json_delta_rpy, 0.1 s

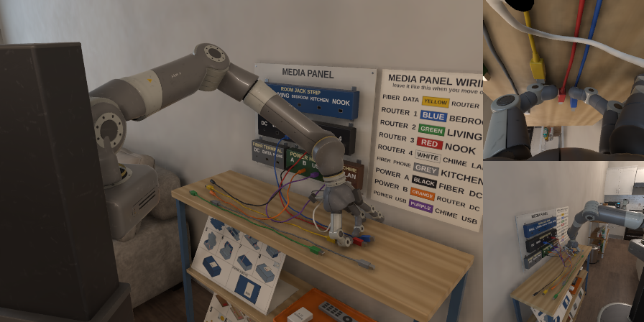R 429 -542 6, -12 -32 -94, 87 -49 6, 18, tips 0 -22 158, 30 124 157, 0 19 159, -30 125 157. Base. Camera -561 -465 582, 92 23 -33, 23 -97 -3

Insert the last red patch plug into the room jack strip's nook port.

{"arm": {"grip": 0.06}}
